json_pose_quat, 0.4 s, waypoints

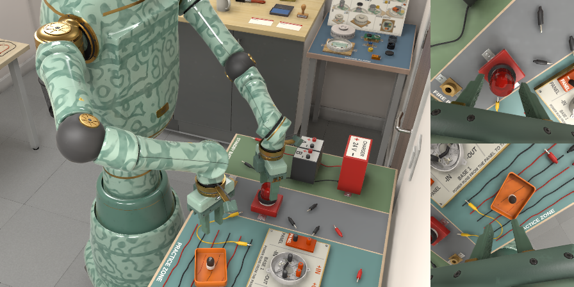R 448 -236 128, 1 3 -100, -28 -96 -3, 33. L 490 6 73, 0 1 -100, 72 -69 0, 63. Base. Camera 881 -988 1046, -39 69 -61, 87 49 0
{"right": {"position": [0.448, -0.236, 0.128], "rotation": [0.015, -0.990, 0.139, -0.003], "gripper": 0.033}, "left": {"position": [0.490, 0.006, 0.073], "rotation": [0.003, -0.919, -0.394, -0.001], "gripper": 0.063}, "base": [0.000, 0.000, 0.000]}

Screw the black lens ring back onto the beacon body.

{"left": {"position": [0.489, 0.006, 0.069], "rotation": [0.003, -0.904, -0.427, -0.003]}}
